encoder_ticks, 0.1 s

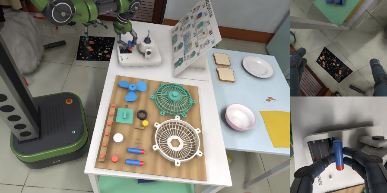R joints -23 18 66 10 -101 32, 543 -30 868, 34 -5 -94, 93 -13 34, 12, tips 0 -14 145, 12 15 146, -12 15 146. L joints 14 1 62 0 -80 1, 420 308 719, 37 11 -92, -89 -25 -39, 126, tips 0 75 145, 12 -74 147, -12 -74 147. Torso joints 776. Base. Camera 258 -885 1578, 28 55 -79, 94 -32 11
1785,2258,2796,2165,895,2413,12,0,-14,145,12,15,146,-12,15,146,2209,2054,2756,2052,1138,2064,126,0,75,145,12,-74,147,-12,-74,147,776,0,0,2048

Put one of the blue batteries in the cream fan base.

1783,2260,2780,2164,908,2411,0,0,0,139,12,3,142,-12,3,141,2208,2054,2756,2051,1138,2065,126,0,75,145,12,-74,147,-12,-74,147,776,0,0,2048
